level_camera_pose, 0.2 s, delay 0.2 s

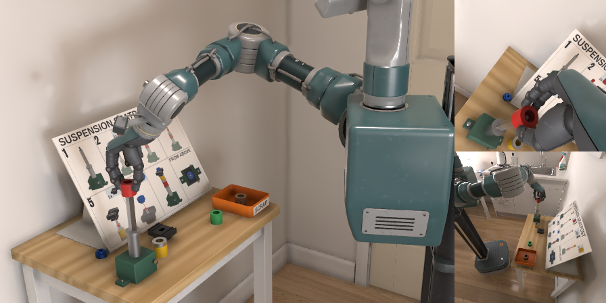R -224 489 1104, 0 100 1, -82 0 57, 24, tips 15 26 124, 24 65 126, 6 65 125, -10 42 56, -22 42 51. Base. Camera 1469, -1 36 93, 100 3 0
R444622526500600501418500557024t500500500i500500500m500500500r500500500l500500500 B500500500

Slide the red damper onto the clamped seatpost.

R444626526500600501418500557009t502514497i499492498m500494498l501499501
